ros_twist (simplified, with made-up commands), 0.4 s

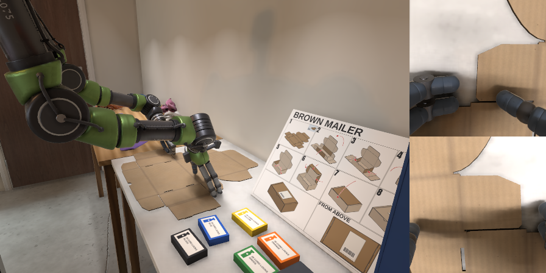R 555 -125 802, 28 5 -96, -6 -100 -6, 126, tips 0 -75 146, 12 74 147, -12 75 146. L 585 187 787, 26 -16 -95, -12 -98 13, 35, tips 0 27 129, 12 -26 131, -12 -26 130. Base. Camera 139 -773 1222, 51 80 -32, 84 -54 -1

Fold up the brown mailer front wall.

right_twist: {linear: {x: -0.020, y: -0.004, z: 0.000}, angular: {x: -0.01, y: 0.00, z: 0.19}}
right_gripper: {position: 0.126}
right_thumb: {thumb_x: 0.000, thumb_y: 0.000, thumb_z: 0.000}
right_index: {index_x: 0.000, index_y: 0.000, index_z: 0.000}
right_middle: {middle_x: 0.000, middle_y: 0.000, middle_z: 0.000}
left_twist: {linear: {x: -0.082, y: 0.000, z: -0.001}, angular: {x: 0.01, y: 0.00, z: 0.21}}
left_gripper: {position: 0.036}
left_thumb: {thumb_x: 0.000, thumb_y: 0.000, thumb_z: 0.000}
left_index: {index_x: 0.000, index_y: 0.000, index_z: 0.000}
left_middle: {middle_x: 0.000, middle_y: 0.000, middle_z: 0.000}
cmd_vel: {linear: {x: 0.000, y: 0.000}, angular: {z: 0.000}}
